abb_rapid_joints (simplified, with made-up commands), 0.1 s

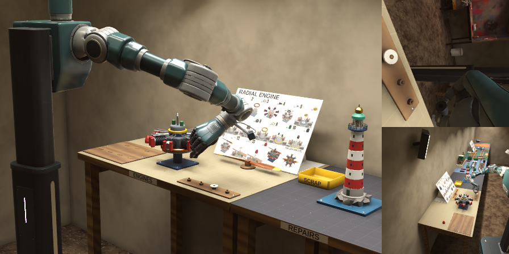R joints 10 74 -32 85 -67 104 -7, 295 -373 907, 5 64 -77, -100 10 1, 8, tips 15 29 124, 15 61 126, 6 44 66, -10 41 58, -21 41 53. Torso joints 793. Base. Camera -1374 -1300 1433, 85 48 -22, 49 -87 0
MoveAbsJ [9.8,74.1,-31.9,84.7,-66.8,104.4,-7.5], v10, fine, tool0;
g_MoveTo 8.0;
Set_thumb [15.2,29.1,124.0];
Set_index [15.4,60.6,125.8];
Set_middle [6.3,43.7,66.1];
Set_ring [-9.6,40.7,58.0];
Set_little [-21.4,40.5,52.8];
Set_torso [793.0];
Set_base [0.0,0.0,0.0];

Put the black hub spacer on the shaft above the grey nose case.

MoveAbsJ [18.7,73.7,-32.2,95.0,-71.2,109.0,11.0], v500, fine, tool0;
g_MoveTo 0.0;
Set_thumb [16.2,41.3,121.3];
Set_index [17.6,49.6,121.6];
Set_middle [6.3,43.7,63.1];
Set_ring [-9.6,41.7,56.0];
Set_little [-21.3,41.1,51.5];
